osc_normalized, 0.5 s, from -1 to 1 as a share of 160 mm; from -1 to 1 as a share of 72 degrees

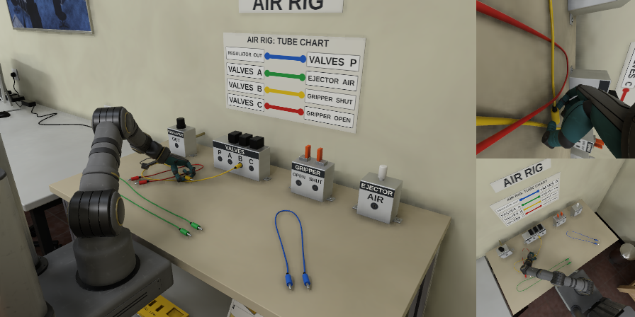R 529 204 1, -5 -65 -76, 100 -7 0, 15, tips 12 20 89, 14 58 91, 5 37 62. Base. Camera -294 -699 602, 71 58 -40, 62 -78 -3

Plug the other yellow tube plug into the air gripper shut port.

[0.004, 0.002, 0.033, 0.000, 0.000, 0.000, 0.80, 0.008, 0.032, 0.000, 0.009, -0.037, 0.000, 0.000, 0.000, 0.000, 0.000, 0.000, 0.000]
